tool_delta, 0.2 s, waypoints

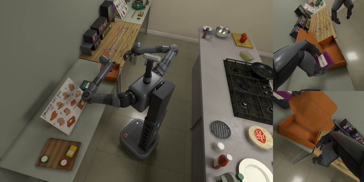R -19 1124 1338, 0 100 0, -96 0 28, 36, tips 17 21 123, 26 73 124, 6 73 125, -15 74 121. L -215 1074 1138, 1 100 -1, 13 -1 -99, 47, tips 17 -15 124, 26 -79 125, 6 -79 125, -15 -74 121. Base. Camera 2161, 6 78 62, 100 -7 0

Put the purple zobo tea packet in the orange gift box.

R500500500500500500501t500500500i500500500m500500499r500500500 L524446535501500499486t501490499i499507499m500503500r500501500 B500500500
